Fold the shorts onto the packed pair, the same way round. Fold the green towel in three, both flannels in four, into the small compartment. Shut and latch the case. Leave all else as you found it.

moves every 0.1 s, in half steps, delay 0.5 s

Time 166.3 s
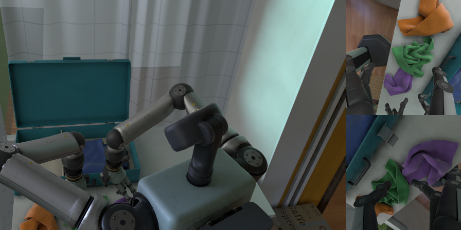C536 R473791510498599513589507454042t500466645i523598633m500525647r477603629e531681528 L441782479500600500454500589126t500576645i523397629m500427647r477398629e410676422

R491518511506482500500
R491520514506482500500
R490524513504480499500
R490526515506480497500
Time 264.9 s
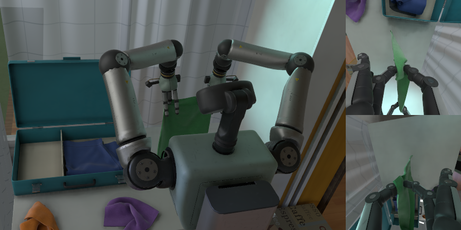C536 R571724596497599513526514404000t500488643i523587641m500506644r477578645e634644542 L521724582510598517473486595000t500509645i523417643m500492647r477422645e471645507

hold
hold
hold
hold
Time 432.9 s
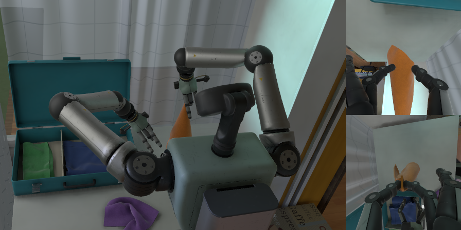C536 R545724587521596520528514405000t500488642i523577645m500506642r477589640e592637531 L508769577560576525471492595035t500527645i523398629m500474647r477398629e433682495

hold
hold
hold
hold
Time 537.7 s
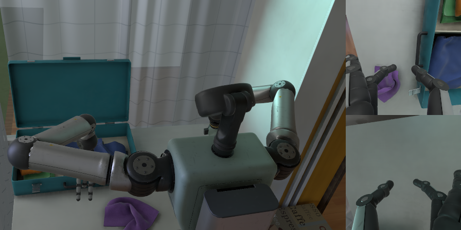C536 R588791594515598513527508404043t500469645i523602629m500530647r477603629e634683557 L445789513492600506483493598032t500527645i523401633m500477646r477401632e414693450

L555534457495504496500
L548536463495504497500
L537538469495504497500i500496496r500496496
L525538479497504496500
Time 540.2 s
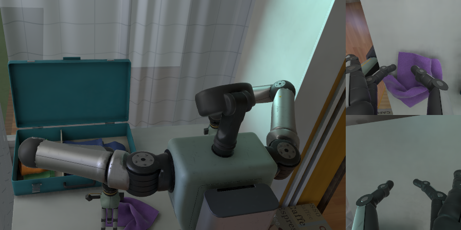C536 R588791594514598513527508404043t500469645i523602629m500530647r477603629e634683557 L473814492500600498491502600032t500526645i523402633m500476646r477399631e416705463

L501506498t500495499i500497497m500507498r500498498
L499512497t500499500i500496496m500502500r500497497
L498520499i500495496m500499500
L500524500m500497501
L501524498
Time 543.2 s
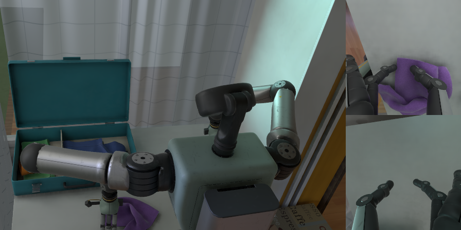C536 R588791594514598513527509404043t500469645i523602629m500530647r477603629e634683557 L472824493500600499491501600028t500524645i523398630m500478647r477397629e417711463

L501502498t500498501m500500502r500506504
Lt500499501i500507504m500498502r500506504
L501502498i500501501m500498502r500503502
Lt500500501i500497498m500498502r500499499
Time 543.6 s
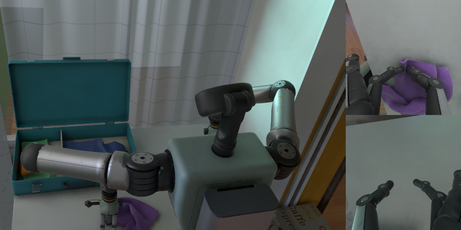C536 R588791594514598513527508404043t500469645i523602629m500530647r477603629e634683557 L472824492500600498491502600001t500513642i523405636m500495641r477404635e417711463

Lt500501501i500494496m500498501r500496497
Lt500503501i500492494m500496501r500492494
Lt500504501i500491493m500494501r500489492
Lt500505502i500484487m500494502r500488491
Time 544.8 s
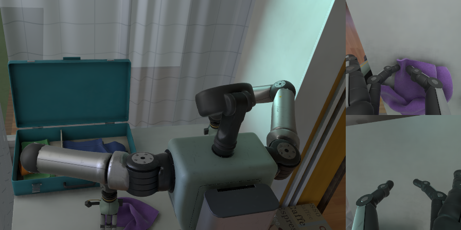C536 R588791594514598513527509404043t500469645i523602629m500530647r477603629e634683557 L472824492500600499491501600011t500514643i523400631m500485647r477399630e417711463

Li500507505r500507504
Lt500478488i500505503r500507504
L501502498i500503502r500507504
Li500504502r500507504
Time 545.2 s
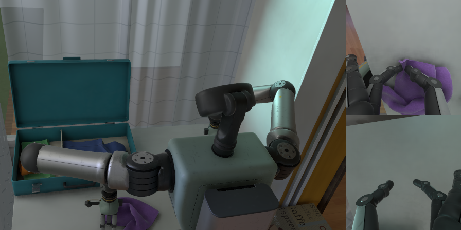C536 R588791595514598513527508404043t500469645i523602629m500530647r477603629e634683557 L472824493500600499491501600001t500511643i523403634m500492644r477403634e417711463

L502502496i500505503r500507504
Lr500507503
Li500504502r500505502
hold
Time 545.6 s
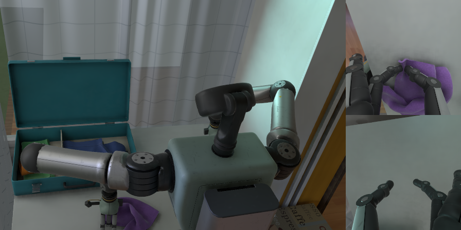C536 R588791594514598513527508404043t500469645i523602629m500530647r477603629e634683557 L472824493500600499491501600000t500511643i523410639m500493644r477412640e417711463

Li500503501
Li500503501
L501500498i500503501
L501498498i500504502
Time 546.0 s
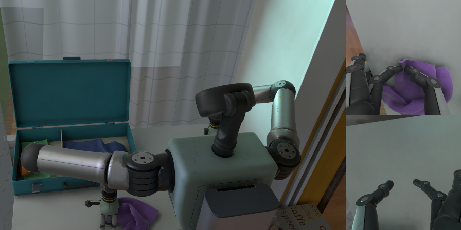C536 R588791594514598513527509404043t500469645i523602629m500530647r477603629e634683557 L472824493500600499491501600000t500510643i523415642m500492644r477419644e417711463

L503494499
L503492499i500502501
L502488501502500501500
L504484502502498501500
L505480504502498501500
L505472504502498501500
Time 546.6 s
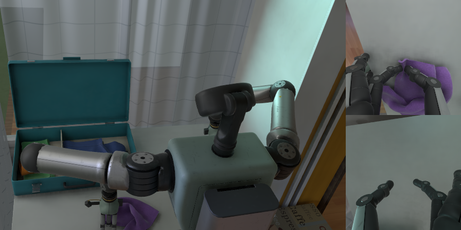C536 R588791594514598513527508404043t500469645i523602629m500530647r477603629e634683557 L472824493500600498491502600000t500510643i523421645m500492644r477422645e417711463

L506466507504498500500
L506462510504496500500
L507458512504496502500
L510456516504494502500
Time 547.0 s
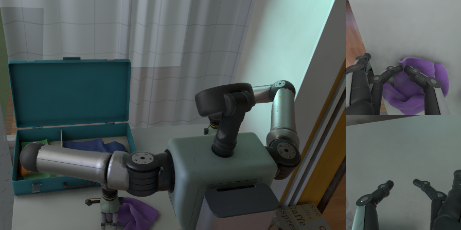C536 R588791594515598513527508404043t500469645i523602629m500530647r477603629e634683557 L473821493500600499490501600000t500510643i523423645m500492644r477422645e417710463

L511458519502492501500
L513458519502492501500
L512460521502492501500
L514460522502492501500
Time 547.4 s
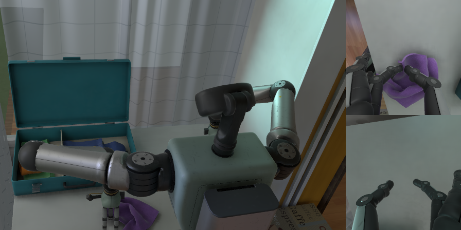C536 R588791594515598513527508404043t500469645i523602629m500530647r477603629e634683557 L474814495500600502488498599000t500510643i523423645m500492644r477422645e416708462

L516460523502490501500e506474534
L515460525503490499500
L515462525500492500500
L515462525500492500500
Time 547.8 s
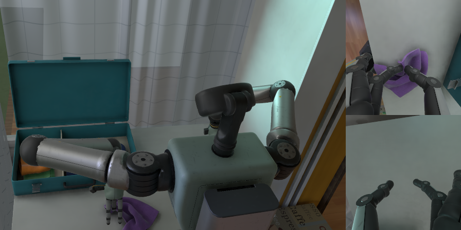C536 R588791595515598513527508404043t500469645i523602629m500530647r477603629e634683557 L476805500499600504483496598000t500510643i523423645m500492644r477422645e417704465

Re496502500 L515460525503490499500e512464530
L515460525503490499500e513456528
L514460522502490501500e515462529
L514458522502488501500e516458527
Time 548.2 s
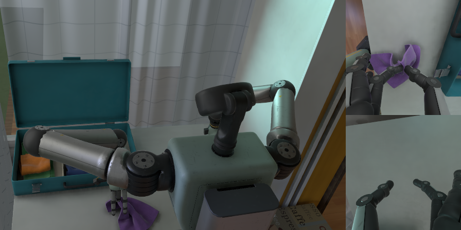C536 R588791595514598513527508404043t500469645i523602629m500530647r477603629e634683557 L478797505499600506476494597000t500510643i523423645m500493644r477422645e418700470

L514460522501488498500e517458521
L514460522501488498500e513458515
L513458519501488498500e517456515
L511468514502492501500e512462512
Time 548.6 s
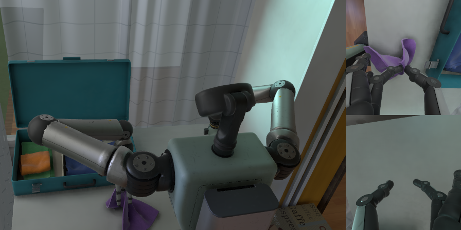C536 R588791594515598513527508404043t500469645i523602629m500530647r477603629e634683557 L481789511498600507469493595000t500510643i523423645m500493644r477422645e421693476

L506484507
hold
hold
L501498498
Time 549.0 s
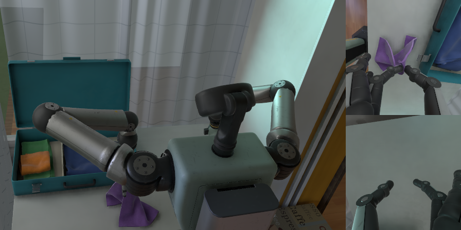C536 R588791595514598513527508404043t500469645i523602629m500530647r477603629e634683557 L484780516498600507460492591000t500511643i523423645m500493644r477422645e424684481

L501498498
hold
hold
hold
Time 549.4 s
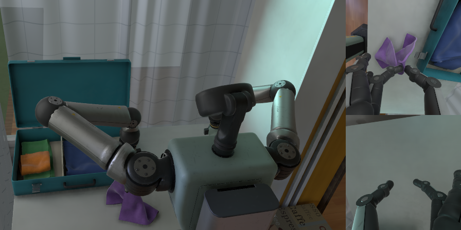C536 R588791594514598513527508404043t500469645i523602629m500530647r477603629e634683557 L485777518497600508458492590000t500511643i523423645m500493644r477422645e426679482

L506482507501494498500
L512466517501490498500
L514458522503488499500
L514458522502488501500e518462513
L514458522500488500500e522448510
L516460523501488498500e522456510
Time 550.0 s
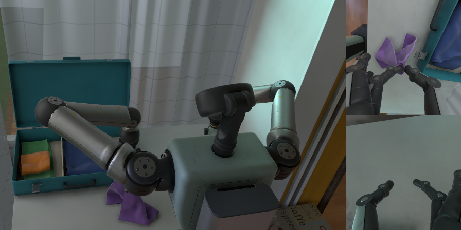C536 R588791594514598513527508404043t500469645i523602629m500530647r477603629e634683557 L485777518498600508458492590000t500511643i523423645m500493644r477422645e426679482

L514462522503488499500
L514460522503488499500
L514460522501486498500
L516458523501486498500e523466507
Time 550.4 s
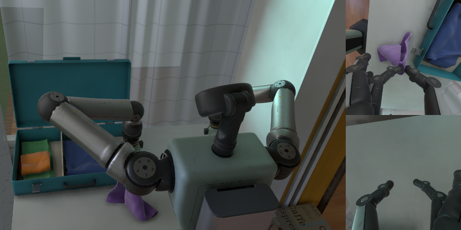C536 R588791594515598513527508404043t500469645i523602629m500530647r477603629e634683557 L487769522498600509451491586000t500511643i523423645m500493644r477422645e428673484

L516460523503486499500e529456505
L516460523503484499500e526464506
L516458523501484498500
L516458523501484498500
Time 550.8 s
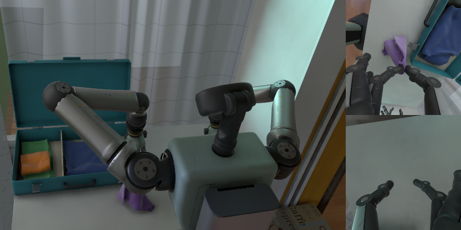C536 R588791595514598513527508404043t500469645i523602629m500530647r477603629e634682557 L490761527497599510443491582000t500511643i523423645m500493644r477422645e432665485

L516460523503484499500
L518462524503484499500e527470508
L519462526501484498500e533460505
L519462526501484498500e531466506
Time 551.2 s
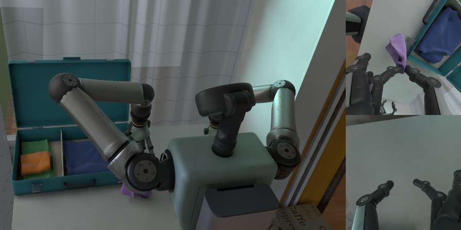C536 R588791594514598513527508404043t500469645i523602629m500530647r477603629e634683557 L493753533497599511434490574000t500511643i523423645m500493644r477422645e437657486

L517466526503484499500e526480510
L517468526503484499500
L516470527502484496500
L517472530502484496500
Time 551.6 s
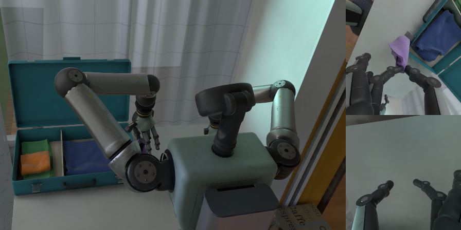C536 R588791595514598513527508404043t500469645i523602629m500530647r477603629e634683557 L496744539497599512425490566000t500511643i523423645m500493644r477422645e442652488

L517474530503482499500
L519478531503480499500e536482517
L520480534501478498500e542476513
L519478535502478496500e539482516
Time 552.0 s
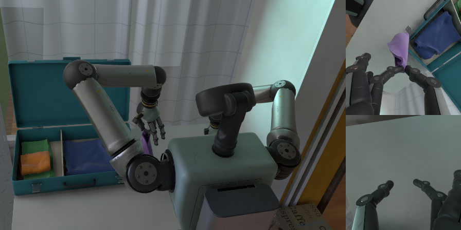C536 R588791594514598513527508404043t500469645i523602629m500530647r477603629e634683557 L500737545496599512418490556000t500511643i523423645m500493644r477422645e448647489

L518480537502478496500t500477487
L516482536502480496500
L517484539502480496500
L516486536501480498500
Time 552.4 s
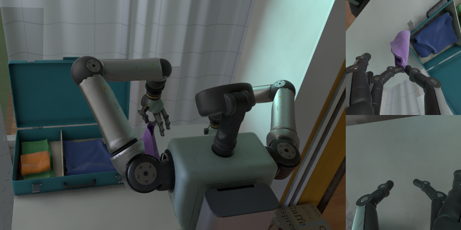C536 R588791595514598513527508404043t500469645i523602629m500530647r477603629e634683557 L504732552496599513411491544000t500511643i523423645m500493644r477422645e454644492

L516488532501482498500
L513490528501484498500
L509492522501488498500
L507494514501490498500
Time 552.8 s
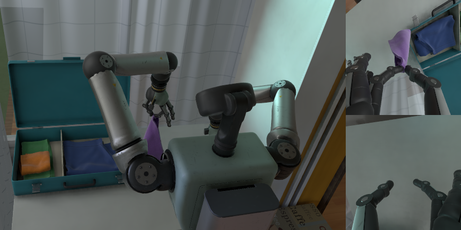C536 R588791595514598513527509404043t500469645i523602629m500530647r477603629e634683557 L508728561496599513405493529000t500511643i523423645m500493644r477422645e461641496

L504496511501492498500
L503496508
L504498506500496500500
L503498504
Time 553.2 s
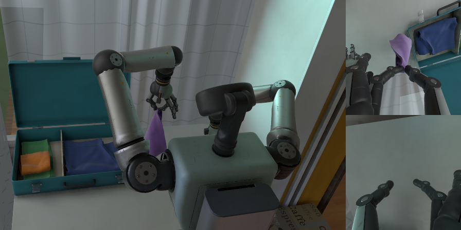C536 R588791595514598513527508404043t500469645i523602629m500530647r477603629e634683557 L511726568496599513402494517000t500511643i523423645m500493644r477422645e468642501

L502498501
L500498500503498499500
hold
L497498496500500500500
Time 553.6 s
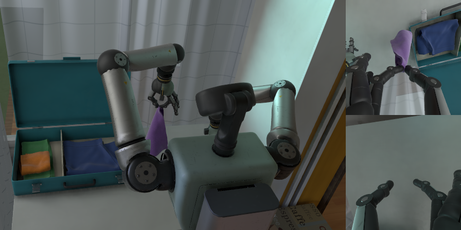C536 R588791595514598513527508404043t500469645i523602629m500530647r477603629e634683557 L513725572496599513401495511000t500511643i523423645m500493644r477422645e470642503

hold
hold
hold
hold
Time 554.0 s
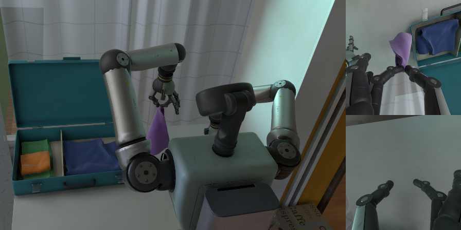C536 R588791595514598513527508404043t500469645i523602629m500530647r477603629e634682557 L513725573496599513400495509000t500511643i523423645m500493644r477422645e471642503

hold
L498498495
hold
hold
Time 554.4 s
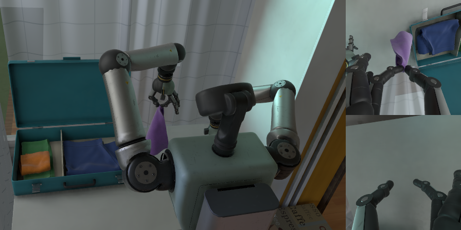C536 R588791595514598513527508404043t500469645i523602629m500530647r477603629e634683557 L513725573496599513400495509000t500511643i523423645m500493644r477422645e471642503

hold
hold
hold
hold
